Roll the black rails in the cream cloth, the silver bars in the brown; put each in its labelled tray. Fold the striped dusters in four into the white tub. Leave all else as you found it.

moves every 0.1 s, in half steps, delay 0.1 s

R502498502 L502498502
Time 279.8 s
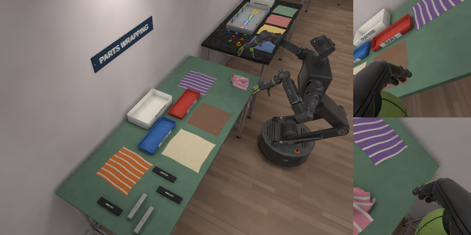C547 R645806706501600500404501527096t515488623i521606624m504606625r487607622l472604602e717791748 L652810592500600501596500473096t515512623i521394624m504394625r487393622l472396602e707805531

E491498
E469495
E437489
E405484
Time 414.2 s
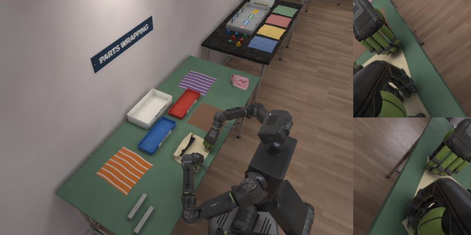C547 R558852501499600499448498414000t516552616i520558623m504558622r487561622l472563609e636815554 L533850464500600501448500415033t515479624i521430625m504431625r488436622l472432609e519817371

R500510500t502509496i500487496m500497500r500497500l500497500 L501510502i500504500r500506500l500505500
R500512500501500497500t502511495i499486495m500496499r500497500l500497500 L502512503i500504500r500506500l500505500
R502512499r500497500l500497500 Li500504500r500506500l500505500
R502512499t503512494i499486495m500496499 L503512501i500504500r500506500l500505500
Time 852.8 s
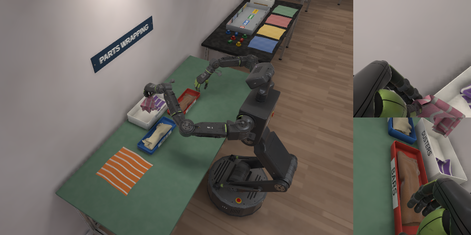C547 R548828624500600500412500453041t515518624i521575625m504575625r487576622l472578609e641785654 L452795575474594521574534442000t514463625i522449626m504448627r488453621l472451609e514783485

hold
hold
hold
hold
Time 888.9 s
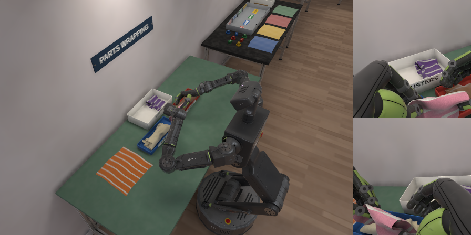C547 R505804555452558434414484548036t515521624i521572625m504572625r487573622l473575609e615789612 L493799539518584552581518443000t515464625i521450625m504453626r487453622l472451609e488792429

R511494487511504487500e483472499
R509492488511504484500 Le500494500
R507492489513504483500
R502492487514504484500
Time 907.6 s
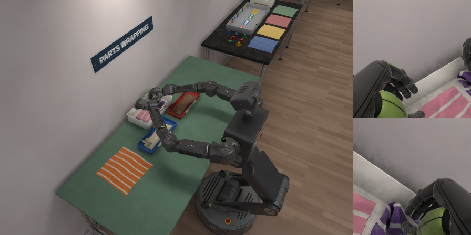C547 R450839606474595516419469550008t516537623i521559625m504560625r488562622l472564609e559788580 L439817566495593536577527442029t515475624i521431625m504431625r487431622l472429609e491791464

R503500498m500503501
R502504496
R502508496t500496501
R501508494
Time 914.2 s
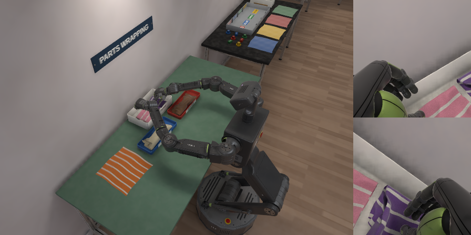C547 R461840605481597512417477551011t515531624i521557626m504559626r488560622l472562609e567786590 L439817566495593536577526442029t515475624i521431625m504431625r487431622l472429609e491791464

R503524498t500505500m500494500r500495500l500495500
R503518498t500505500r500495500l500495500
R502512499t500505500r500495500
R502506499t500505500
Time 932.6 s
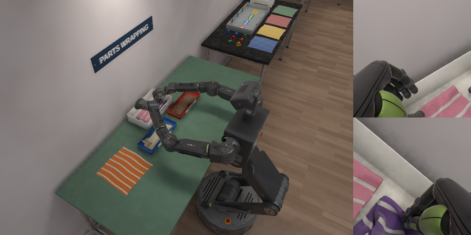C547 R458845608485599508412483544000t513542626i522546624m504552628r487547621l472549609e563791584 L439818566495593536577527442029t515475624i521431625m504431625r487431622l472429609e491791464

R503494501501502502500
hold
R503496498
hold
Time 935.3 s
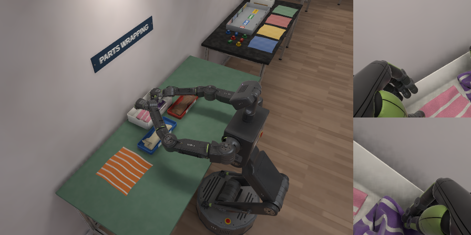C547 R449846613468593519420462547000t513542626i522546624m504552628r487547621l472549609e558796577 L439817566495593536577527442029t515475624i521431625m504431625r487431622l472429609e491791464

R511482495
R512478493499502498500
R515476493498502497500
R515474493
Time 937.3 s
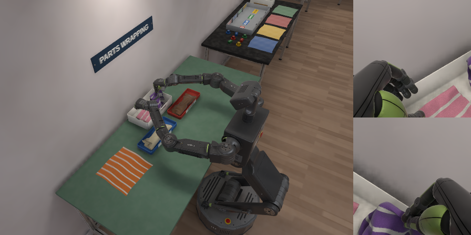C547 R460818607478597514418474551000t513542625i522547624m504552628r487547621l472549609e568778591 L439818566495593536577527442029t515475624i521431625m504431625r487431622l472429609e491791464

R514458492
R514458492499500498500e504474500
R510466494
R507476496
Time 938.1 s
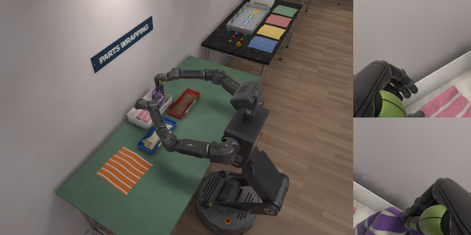C547 R463806605480597513417476551000t513542625i522547624m504552628r487547621l472549609e570771592 L439818566495593536577526442029t515475624i521431625m504431625r487431622l472429609e491791464

hold
R502498499
R499500498
hold
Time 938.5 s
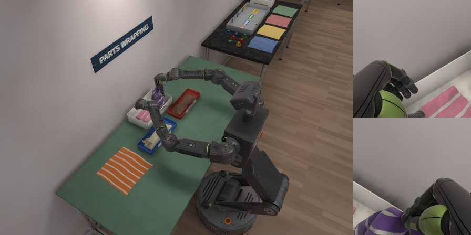C547 R463806605480597513417476551000t513542625i522547624m504552628r487547621l472549609e570772591 L439818566495593536577527442029t515475624i521431625m504431625r487431622l472429609e491791464

hold
hold
hold
hold
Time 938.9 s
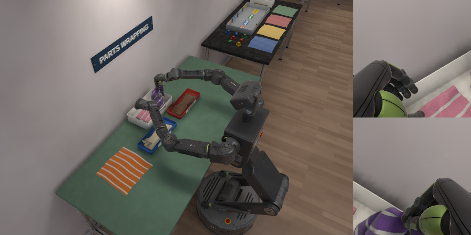C547 R463807605480597513417476551000t513542625i522547624m504552628r487547621l472549609e570772591 L439818566495593536577527442029t515475624i521431625m504431625r487431622l472429609e491791464

hold
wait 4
R506486499501500502500 L509494488502500496500t500512500i500488500m500488500r500489500l500489500
R510472501503500505500 L518488475505502492500
R513458502504500507500 L524484462506504491500t500510500
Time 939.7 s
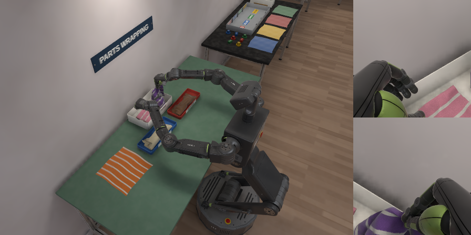C547 R463806605479597513417476551000t513542625i522547624m504552628r487547621l472549609e570771592 L440817565496593537578526443033t515477624i521429625m504429625r487429622l472427610e491791463

R513454499504500507500 L528482454508504490500m500497500
R515452498505500509500 L529484452509504488500r500499500l500499500
R515452498505500509500 L529486452509504485500
R514456501504500507500 L529486452509504485500
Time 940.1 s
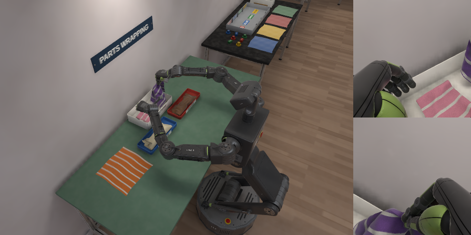C547 R465796606474595517419469550000t513542625i522547624m504552628r487547621l472549609e574768594 L445814556504591542578524442052t515487624i521419625m504420625r487420622l472418609e488793451

R513456499503500505500 L529486452511504487500
R517458497503500505500e512480504 L530488453512504488500e501506443
R517460497503500505500 L529488452512504488500
R517462497503500505500 L531490451512504488500
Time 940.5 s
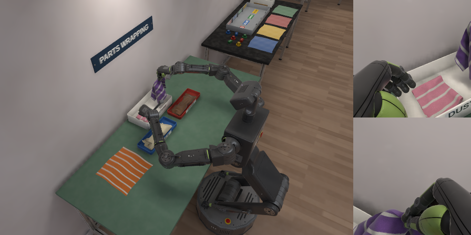C547 R468787606469593519421464549000t513542625i522547624m504552628r487547621l472549609e578764596 L452811546514586549579521442052t515487624i521419625m504419625r487420622l472417610e488795437

R518464496503500505500 L529492452512504488500
R519464493503500505500 L529492452511504487500
R517466494502500503500 L528492454512504488500
R514474496502500503500 L524494462509502492500
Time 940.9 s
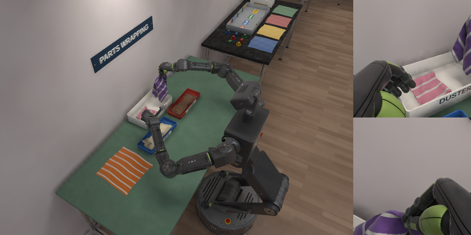C547 R471779605466591521422459548000t513542625i522547624m504552628r487547621l472549609e581761597 L458810536523580556579518441052t515487624i521419625m504420625r487420622l472417610e490798424

R511482495 L517496473506502494500
L509496488502502496500
R503496501
hold
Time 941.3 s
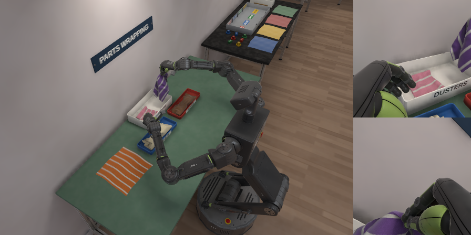C547 R473775604464591522423458548000t513542625i522547624m504552628r487547621l472549609e583760598 L462809530527575560579518441052t515487624i521419625m504419625r487420622l472417610e492799416

hold
hold
hold
L503498501
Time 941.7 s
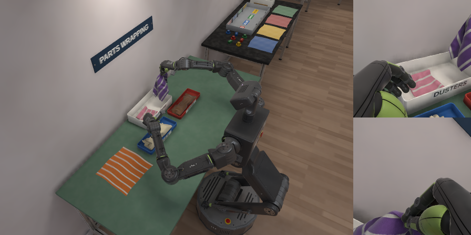C547 R473775604464591522423458548000t513542625i522547624m504552628r487547621l472549609e582760598 L462809530528575560579518441052t515487624i521419625m504420625r487420622l472417610e492799416

L501498502
hold
hold
L503498501
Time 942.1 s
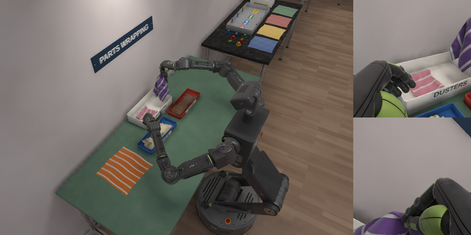C547 R473775604464591522423458548000t513542625i522547624m504552628r487547621l472549609e582760598 L461809530528575560579518441052t515487624i521419625m504420625r487420622l472417610e492799417

hold
hold
hold
hold
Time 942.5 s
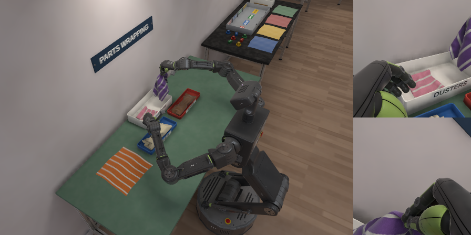C547 R473775604464591522423458548000t513542625i522547624m504552628r487547621l472549609e583760598 L461809530528575560579518441052t515487624i521419625m504420625r487420622l472417610e492799417

hold
hold
hold
B498500500
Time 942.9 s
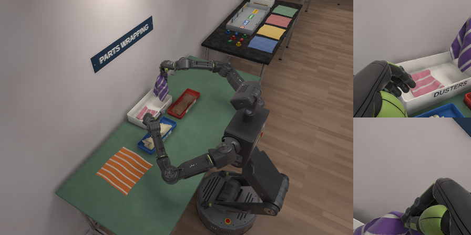C547 R473775604464591522423458548000t513542625i522547624m504552628r487547621l472549609e583760598 L461809530528575560579518441052t515487624i521419625m504420625r487420622l472417610e492799417

B489500500
R506496499 B475500500
B461500500
B452500501
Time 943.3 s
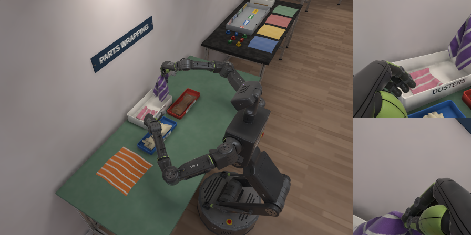C547 R476777603465591522422459548000t513542625i522547624m504552628r487547621l472549609e587760595 L465810528528575559579517441052t515487624i521419625m504419625r487420622l472417610e496799414

B451500501
B458500500
R490508506500500500500 B472500500
B489500500
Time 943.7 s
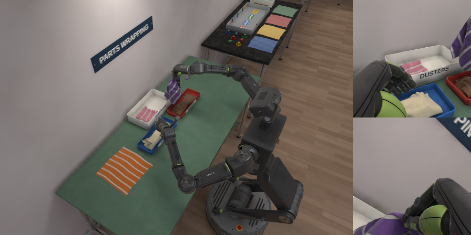C547 R496774590464590523423457547000t513542625i522547624m504552628r487547621l472549609e604760585 L485808516527575560579518441052t515487624i521419625m504420625r487420622l472417610e514799403

hold
hold
hold
hold
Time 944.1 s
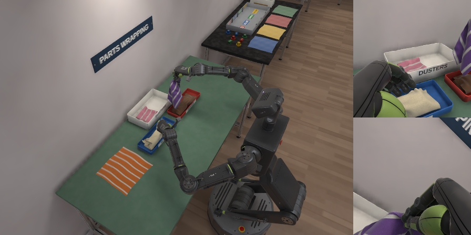C547 R496776590464591522423458547000t513542625i522547624m504552628r487547621l472549609e606760583 L485810516528575559579517441052t515487624i521419625m504420625r487420622l472417610e516799402

hold
hold
hold
hold
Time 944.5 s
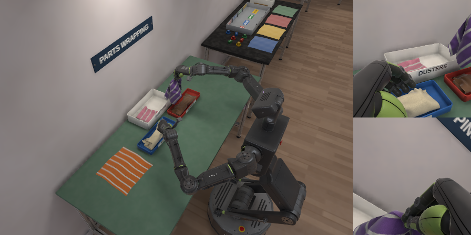C547 R497775589464590523423457547000t513542625i522547624m504552628r487547621l472549609e607760583 L486809515527575560579518441052t515487624i521419625m504420625r487420622l472417610e516799402

hold
hold
R510492489500496500500 L509498499503500498500
R514488480499490498500 L513498499507500496500
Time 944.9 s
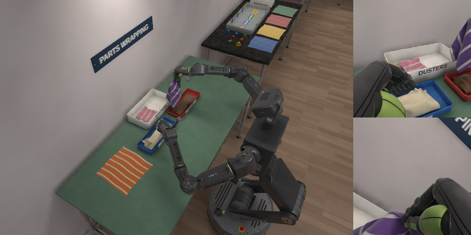C547 R497775590464591523423458547000t513542625i522547624m504552628r487547621l472549609e607760583 L485809515528575560579517441052t515487624i521419625m504420625r487420622l472417610e516799402

R517484471501484497500 L521500499509500492500
R520482464501482497500 L523502500511500491500
R521482461498480497500 L525502499513500490500
R520482460498480497500 L525502499513500490500
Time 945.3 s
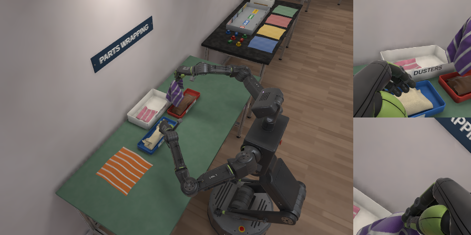C547 R500773583463591519418459539000t513542625i522547624m504552628r487547621l472549609e609759585 L489810515531570564580517442052t515487624i521419625m504420625r487420622l472417610e517801400

R521482461500480496500 L526502500514500492500
R521482461500480496500 L524502502513500490500
R521482461498478497500 L526502500513500490500
R520482460498478497500 L526502500513500490500
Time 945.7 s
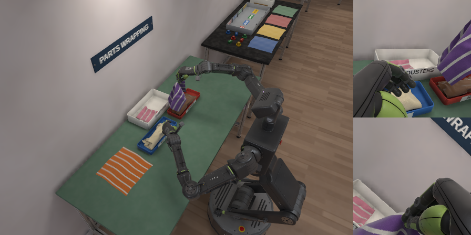C547 R504769575464592513411462526000t513542625i522547624m504552628r487547621l472549609e612759586 L494810516536561571581517444052t515487624i521419625m504420625r487420622l472417610e519804397

R520482460498480497500e507490500 L526502500513500490500
R521482461500480496500 L526502500513500490500
R521480461500480496500 L526502500513500490500
R521482461498480497500 L526504500513500490500
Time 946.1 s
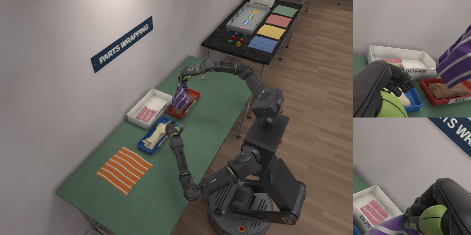C547 R508765566465593506407464512000t513542625i522547624m504552628r487547621l472549609e614757586 L500811516540550576583516446052t515487624i521419625m504420625r487420622l472417610e522807394

R520482460498480497500 L526504500514500492500
R521482461498480497500 L526502500514502492500
R520482460500480496500 L526502500513502490500
R521482461501480497500 L524502502511500491500
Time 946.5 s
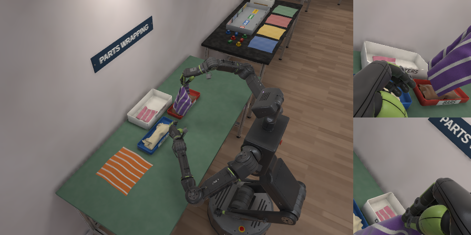C547 R512762557467594500406467498000t513543625i522547624m504552628r487547621l472549609e614756586 L505811516544540581583515447052t515487624i521419625m504420625r487420622l472417610e524810392

R516486469499484498500 L522500501509500492500
R512490481499490498500 L515500502507500496500
R506494491499494498500 L508500502503500498500
hold
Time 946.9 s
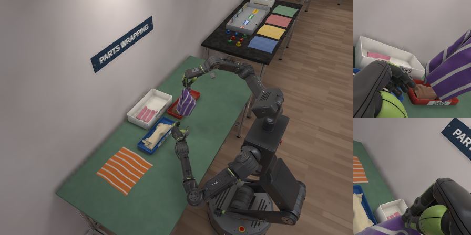C547 R515759550469595496406469487000t513543625i522547624m504552628r487547621l472549609e613756585 L509812516546531583584514448052t515487624i521419625m504420625r487420622l472417610e526813391

hold
hold
R503498498
hold
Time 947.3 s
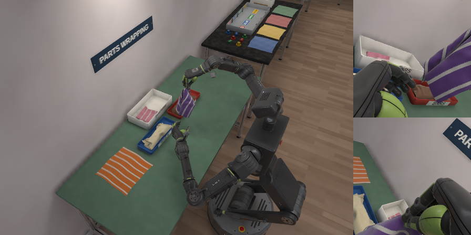C547 R515759550469595495406469486000t513543625i522547624m504552628r487547621l472549609e613756585 L509812517546531583584514448052t515487624i521419625m504420625r487420622l472417610e526813391

hold
hold
hold
hold
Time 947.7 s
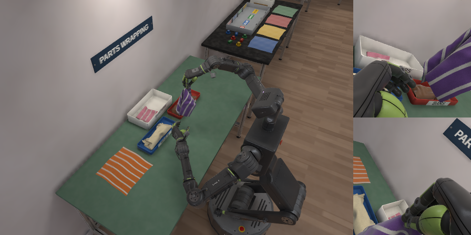C547 R515759549469595495406469486000t513543625i522547624m504552628r487547621l472549609e613756585 L509812517546531583584514448052t515487624i521419625m504420625r487420622l472417610e526813391

hold
hold
R503498501500496500500
R503498501500490500500
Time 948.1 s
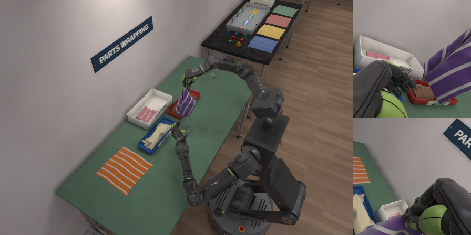C547 R515759549469595495406469486000t513543625i522547624m504552628r487547621l472549609e613756585 L509812517546531583584514448052t515487624i521419625m504420625r487420622l472417610e526813391

R502498499499484503500
R502498499499478503500
R503498501500478500500
R503498501500478500500e492508498
